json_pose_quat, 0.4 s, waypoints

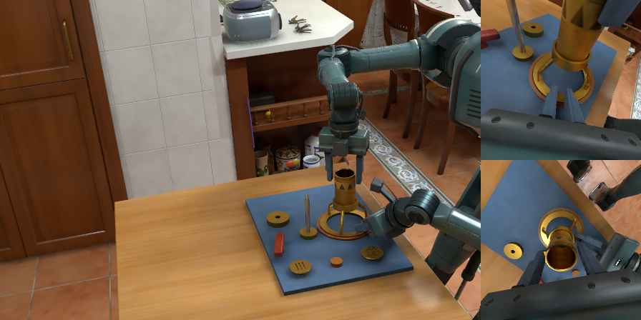R 431 -3 968, 0 0 -100, -84 54 0, 60. L 406 50 854, 37 -72 -59, -89 -45 0, 14. Base. Camera 882 1277 1705, -14 -88 -45, -98 20 -9
{"right": {"position": [0.431, -0.003, 0.968], "rotation": [0.002, -0.479, 0.878, -0.001], "gripper": 0.060}, "left": {"position": [0.406, 0.050, 0.854], "rotation": [0.235, 0.760, -0.467, 0.386], "gripper": 0.014}, "base": [0.000, 0.000, 0.000]}

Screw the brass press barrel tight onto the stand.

{"right": {"position": [0.431, -0.002, 0.968], "rotation": [0.002, -0.539, 0.843, -0.001], "gripper": 0.038}, "left": {"position": [0.405, 0.050, 0.845], "rotation": [0.232, 0.765, -0.468, 0.376]}}
